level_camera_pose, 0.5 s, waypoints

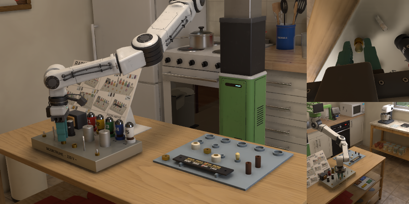R -355 535 1483, 0 100 0, -1 0 100, 24. Base. Camera 608, -1 27 96, 100 5 0
R411634621500600500499500600024 B500500500

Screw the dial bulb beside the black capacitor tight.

R411634621500600500409500541024
